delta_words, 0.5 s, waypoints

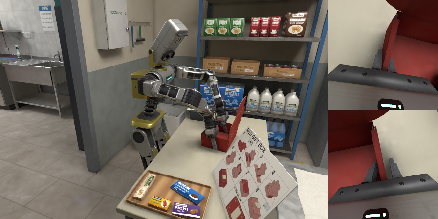R 314 676 1109, 26 92 -28, -49 -13 -86, 33. L 433 674 1315, 31 94 -18, -51 0 -86, 9. Base. Camera 700, 0 36 93, 100 0 0

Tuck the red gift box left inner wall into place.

R down 13 near 3 tipnear 1 tipright 1 L right 1 down 18 away 1 tipleft 1 close 2 B500500500
